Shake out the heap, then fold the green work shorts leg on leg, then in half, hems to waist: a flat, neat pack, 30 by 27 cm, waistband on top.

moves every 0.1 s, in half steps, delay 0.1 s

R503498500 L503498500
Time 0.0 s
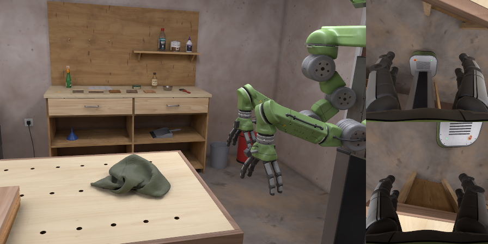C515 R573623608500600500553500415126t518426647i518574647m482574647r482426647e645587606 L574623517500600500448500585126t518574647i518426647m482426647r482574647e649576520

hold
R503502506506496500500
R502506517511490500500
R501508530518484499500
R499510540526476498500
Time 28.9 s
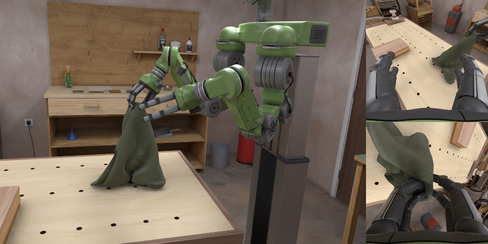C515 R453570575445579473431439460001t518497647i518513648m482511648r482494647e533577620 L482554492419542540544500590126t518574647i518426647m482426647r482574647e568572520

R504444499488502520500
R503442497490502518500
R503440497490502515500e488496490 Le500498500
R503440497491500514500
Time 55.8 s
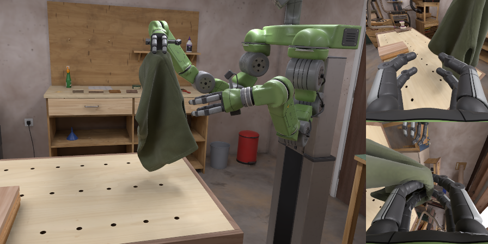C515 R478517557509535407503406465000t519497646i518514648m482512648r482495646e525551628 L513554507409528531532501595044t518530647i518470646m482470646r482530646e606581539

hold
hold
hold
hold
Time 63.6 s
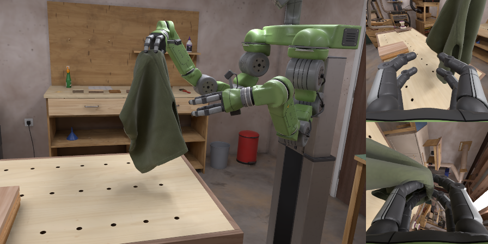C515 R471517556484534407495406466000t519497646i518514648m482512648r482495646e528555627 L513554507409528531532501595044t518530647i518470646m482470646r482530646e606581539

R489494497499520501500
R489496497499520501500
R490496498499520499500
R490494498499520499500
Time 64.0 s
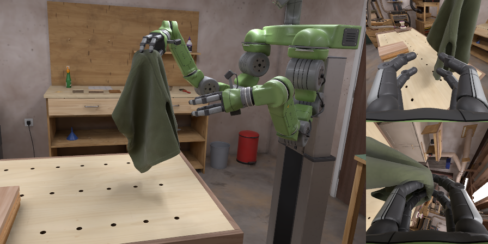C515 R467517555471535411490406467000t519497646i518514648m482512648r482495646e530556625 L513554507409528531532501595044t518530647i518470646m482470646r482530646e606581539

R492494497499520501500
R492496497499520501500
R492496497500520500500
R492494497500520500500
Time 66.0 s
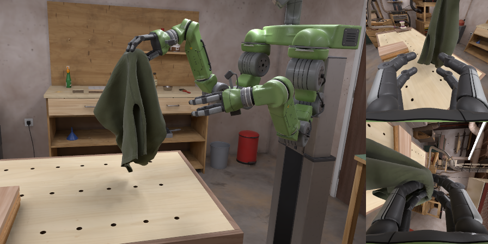C515 R455517551420535451470406481000t518497646i518514649m482512648r482495646e539559607 L513554507409528531532501595044t518530647i518470646m482470646r482530646e606581539

R496496498499520501500
R497494497499520501500
R497494497499520501500
R496496498500520500500
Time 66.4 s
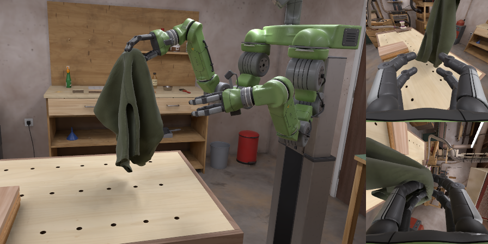C515 R453517550414534463469406486000t518498646i518514649m482512648r482495646e541558603 L513554507409528531532501595044t518530647i518470646m482470646r482530646e606581539

R497494500499520501500
R497496500499520501500
R499494499497520500500
R497496500499520499500
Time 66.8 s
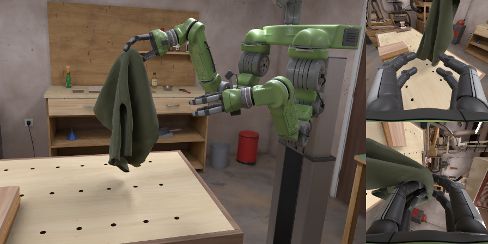C515 R451517549409534476467406491000t518498646i518514649m482512648r482495646e542556598 L513554507409528531532501595044t518530647i518470646m482470646r482530646e606581539

R499496499500520500500
R499494499499520501500
R499494499499520501500
R497496500499520501500
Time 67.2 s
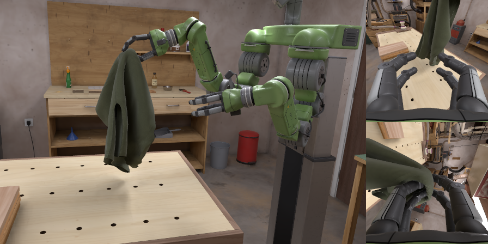C515 R450517549407535489466406496000t518497646i518514649m482512648r482495646e542553594 L513554507409528531532501595044t518530647i518470646m482470646r482530646e606581539

R497496500499520501500
R500496500499520501500
R500494500499520501500
R500496500499518501500
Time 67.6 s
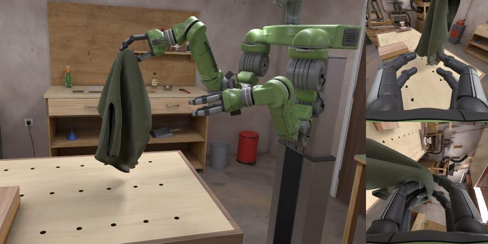C515 R449517548406534502466406501000t518498646i518514649m482512648r482495646e542550589 L513554507409528531532501595044t518530647i518470646m482470646r482530646e606581539

R501496501499516501500
R500496503499512501500
R501494504499510501500
hold
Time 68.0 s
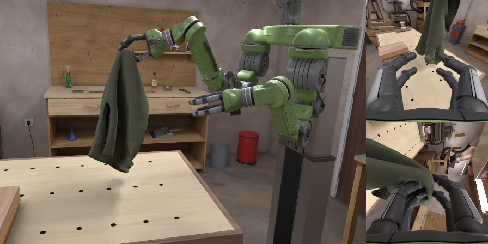C515 R448517548407534513466406505000t518498646i518514649m482512648r482495646e542546586 L513554507409528531532501595044t518530647i518470646m482470646r482530646e606581539

hold
hold
hold
hold
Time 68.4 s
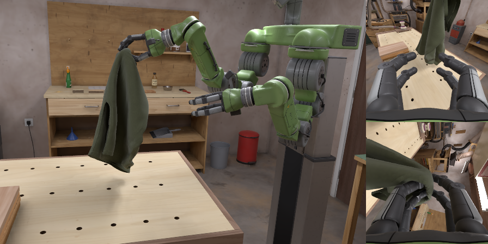C515 R448517548407534515466406505000t518498646i518514649m482512648r482495646e542546585 L513554507409528531532501595044t518530647i518470646m482470646r482530646e606581539

hold
hold
hold
hold
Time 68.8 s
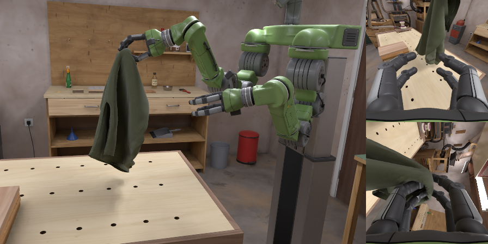C515 R448517548407534515466406505000t518498646i518514649m482512648r482495646e542546585 L513554507409528531532501595044t518530647i518470646m482470646r482530646e606581539

hold
hold
hold
hold
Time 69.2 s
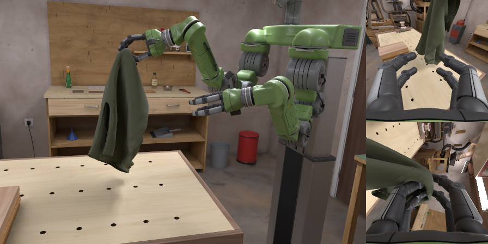C515 R448517548407534515466406505000t518498646i518514649m482512648r482495646e542546585 L513554507409528531532501595044t518530647i518470646m482470646r482530646e606581539

hold
hold
hold
hold
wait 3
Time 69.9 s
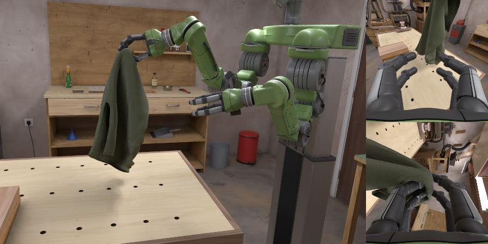C515 R448517548407534515466406505000t518498646i518514649m482512648r482495646e542546585 L513554507409528531532501595044t518530647i518470646m482470646r482530646e606581539

hold
L494500511501498504500
L485500519501498507500
R503498503 L503498503500500500500
hold
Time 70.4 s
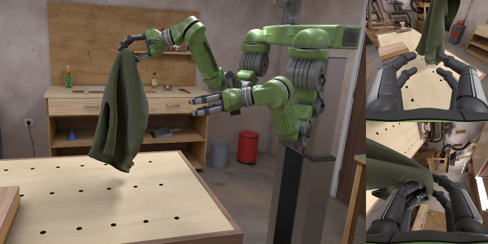C515 R448517548407534515466406505000t518498646i518514649m482512648r482495646e542546585 L513554507409527531532501595044t518530647i518470646m482470646r482530646e607581540

hold
hold
hold
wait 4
L492498497500500503500
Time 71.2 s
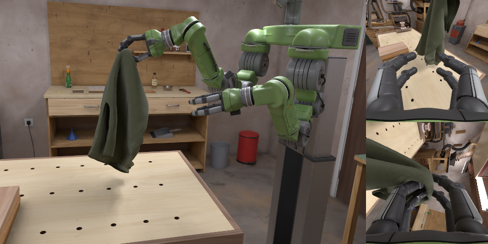C515 R448517548407534515466406505000t518498646i518514649m482512648r482495646e542546585 L513554507409527531532501595044t518530647i518470646m482470646r482530646e606581540

L479500490501500504500
L469500485501502504500
L464502482503502506500
L462502483504502507500
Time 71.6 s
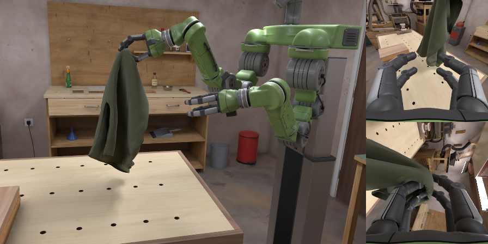C515 R448517548407534515467406506000t518498646i518514649m482512648r482495646e542546585 L509554505409525532533501594044t518530647i518470646m482470646r482530646e604581537

L465502489504500507500
L469502496503500509500
L473502504503498509500
L474502514503496509500
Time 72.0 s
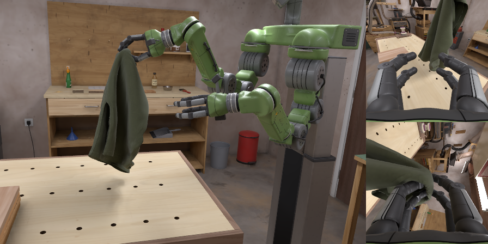C515 R448517548407534515467406506000t518498646i518514649m482512648r482495646e542546585 L500555502408519534534500594044t518530647i518470646m482470646r482530646e600582532

R503496506 L471502525501496510500
L468502533501496510500
L467502537504496510500
L465504542504498510500
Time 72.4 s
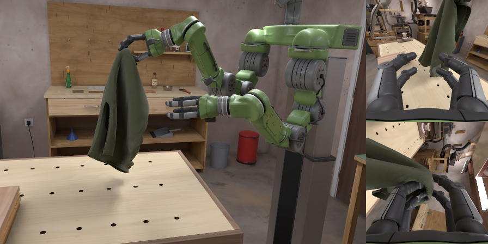C515 R448517548407534515467406506000t518498646i518514649m482512648r482495646e542546585 L493555506406513532532501595044t518530647i518470646m482470646r482530646e600584534

L468502544503498509500
L471502545503496509500
L475502546504496510500
L479502545503496511500
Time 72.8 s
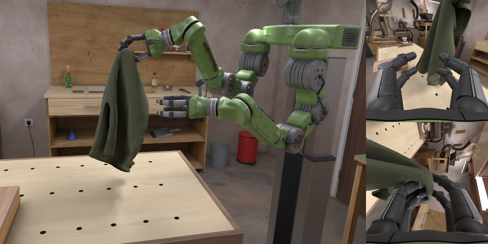C515 R448517548407534515467406506000t518498646i518514649m482512648r482495646e542546585 L485556514405506530530500595044t518530647i518470646m482470646r482530646e600587538

L482502545501496510500
L486504546503496509500
L486502546503496509500
L487502548501496510500
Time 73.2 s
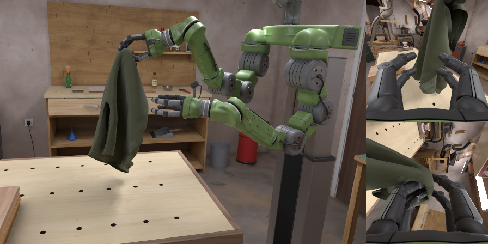C515 R448517548407534515467406506000t518498646i518514649m482512648r482495646e542546585 L481557523404498527527500596044t518530647i518470646m482470646r482530646e602590541

L489502549501496510500
L489502549503496509500
L490502548503496509500
L490502548503496509500
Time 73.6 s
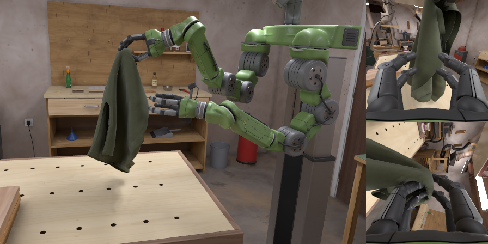C515 R448517548407534515467406506000t518498646i518514649m482512648r482495646e542546585 L477557533403492524524500597044t518530647i518470646m482470646r482530646e605591544

L490502548503496509500
L492502549501496507500
L492502549501496507500
L492502549501496507500
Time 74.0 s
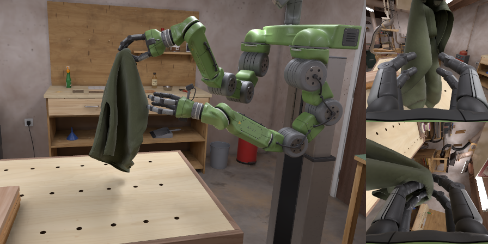C515 R448517548407534515467406506000t518498646i518514649m482512648r482495646e542546585 L475558543403486520521500598044t518530647i518470646m482470646r482530646e607593546

L493502548500496506500
L497500544500496506500
L499500540501496504500
L499500531501498504500
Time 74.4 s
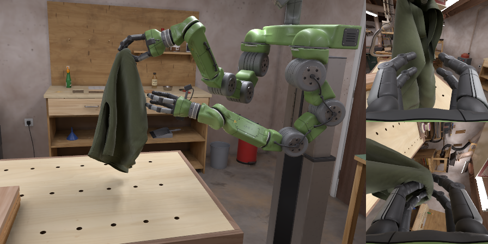C515 R448517548407534515467406506000t518498646i518514649m482512648r482495646e542546585 L473559552403481517517500598044t518530647i518470646m482470647r482530646e608592546

L501498524500498503500
L501498513
L501500507
hold
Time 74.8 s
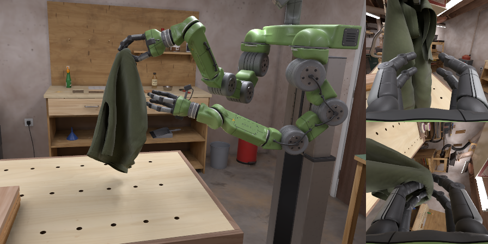C515 R448517548407534515467406506000t518498646i518514649m482512648r482495646e542546585 L472559557403479515516500599044t518530647i518470646m482470647r482530646e608590547

hold
hold
hold
L503496503
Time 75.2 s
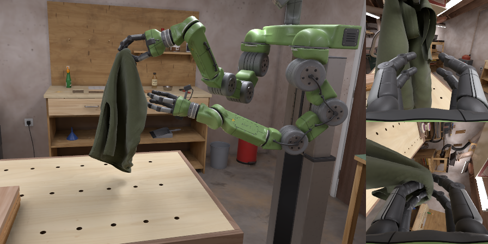C515 R448517548407534515467406506000t518498646i518514649m482512648r482495646e542546585 L472559557403479515516500599044t518530647i518470646m482470647r482530646e608591547

hold
hold
hold
L504498502
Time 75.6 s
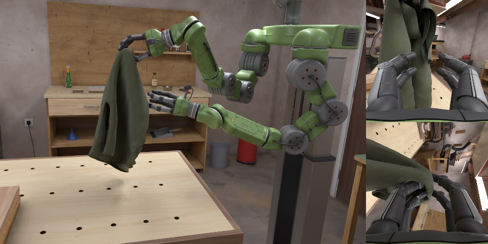C515 R448517548407534515467406506000t518498646i518514649m482512648r482495646e542546585 L472559557403479515516500599044t518530647i518470646m482470647r482530646e608590547

hold
L503498503
hold
hold
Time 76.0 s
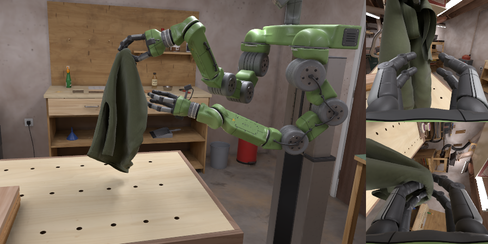C515 R448517548407534515467406506000t518498646i518514649m482512648r482495646e542546585 L473559557403479515516500599044t518530647i518470646m482470647r482530646e608590547

hold
hold
hold
hold
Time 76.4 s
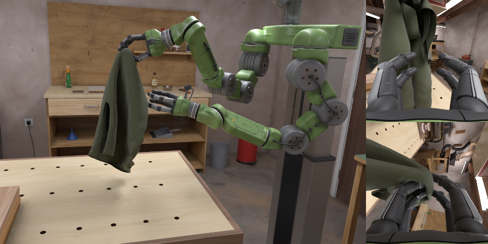C515 R448517548407534515467406506000t518498646i518514649m482512648r482495646e542546585 L472559557403479515516500599044t518530647i518470646m482470647r482530646e608590547

hold
hold
hold
hold
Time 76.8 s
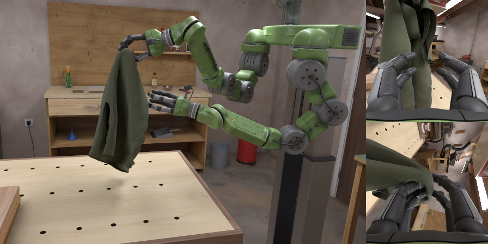C515 R448517548407534515467406506000t518498646i518514649m482512648r482495646e542546585 L472559557403479515516500599044t518530647i518470646m482470647r482530646e608590547

hold
hold
L493496504
L483494505
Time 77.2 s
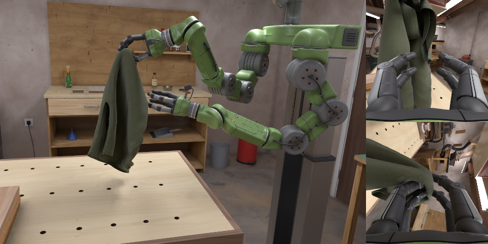C515 R448517548407534515467406506000t518498646i518514649m482512648r482495646e542546585 L472559557403479515516500599044t518530647i518470646m482470647r482530646e608590547

L472494508
R503498503 L463494508
L459490509
L459490509
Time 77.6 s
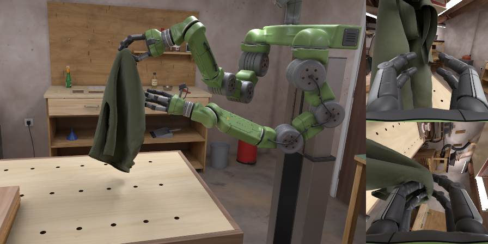C515 R448517548407534515467406506000t518498646i518514649m482512648r482495646e542546585 L466558557403479515516500599044t518530647i518470646m482470647r482530646e602590547

L460490507
L460490507
L460490507
L462492509
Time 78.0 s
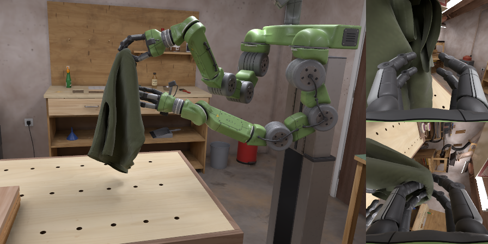C515 R448517548407534515467406506000t518498646i518514649m482512648r482495646e542546585 L457556559403479515516500599044t518530647i518470646m482470647r482530646e592587547

L470494506
L482494504
L493496504
hold
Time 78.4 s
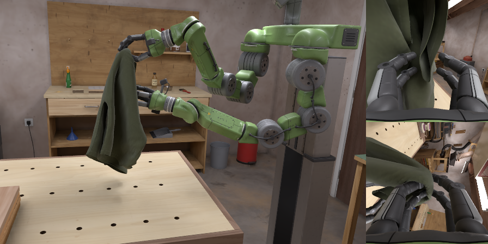C515 R448517548407534515467406506000t518498646i518514649m482512648r482495646e542546585 L449555559403479515516500599044t518530647i518470646m482470647r482530646e585586548

hold
hold
hold
hold
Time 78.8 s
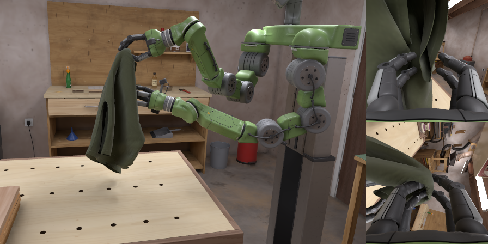C515 R448517548407534515467406506000t518498646i518514649m482512648r482495646e542546585 L449555560403479515516500599044t518530647i518470646m482470647r482530646e585585548

hold
hold
hold
hold
